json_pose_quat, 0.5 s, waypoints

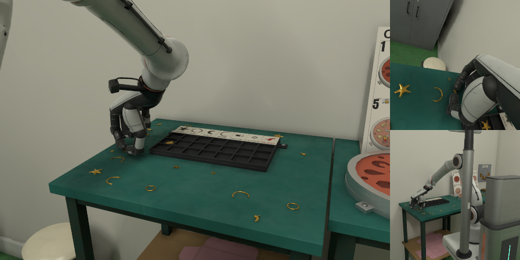R 581 254 849, -6 3 -100, 29 96 1, 0, tips 25 50 154, 26 82 156, 9 62 94, -14 58 83, -31 58 75. Base. Camera 16 -345 1198, 78 53 -34, 56 -83 -2
{"arm": {"position": [0.581, 0.254, 0.849], "rotation": [0.033, -0.148, -0.988, -0.009], "gripper": 0.000, "thumb": [0.025, 0.050, 0.154], "index": [0.026, 0.082, 0.156], "middle": [0.009, 0.062, 0.094], "ring": [-0.014, 0.058, 0.083], "little": [-0.031, 0.058, 0.075]}, "base": [0.000, 0.000, 0.000]}

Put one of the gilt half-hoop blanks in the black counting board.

{"arm": {"position": [0.572, 0.186, 0.869], "rotation": [0.030, -0.258, -0.966, -0.013], "thumb": [0.025, 0.054, 0.153], "index": [0.026, 0.078, 0.155], "middle": [0.009, 0.063, 0.092], "ring": [-0.015, 0.060, 0.081], "little": [-0.030, 0.059, 0.074]}}
